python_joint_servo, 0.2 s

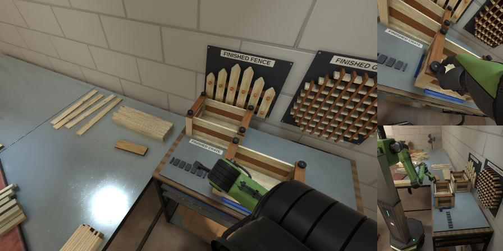R joints -23 31 136 -108 89, 284 -319 1047, -3 14 -99, 26 -96 -15, 0, tips 33 78 94, 30 115 119, 6 40 64, -10 38 58. Torso joints 931. Base. Head -35 47. Camera 115 -47 1686, 56 -39 -73, -58 -82 0
arm.servo_j([-0.394, 0.546, 2.373, -1.893, 1.548])
arm.gripper.move(0.000)
arm.move_thumb(0.033, 0.078, 0.094)
arm.move_index(0.030, 0.115, 0.119)
arm.move_middle(0.006, 0.040, 0.064)
arm.move_ring(-0.010, 0.038, 0.058)
torso.move(0.931)
base.move(0.000, 0.000, 0.000)
head.move(-0.614, 0.819)

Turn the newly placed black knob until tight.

arm.servo_j([-0.447, 0.555, 2.407, -1.870, 1.555])
arm.move_thumb(0.032, 0.079, 0.095)
arm.move_index(0.028, 0.111, 0.121)
arm.move_ring(-0.009, 0.038, 0.059)
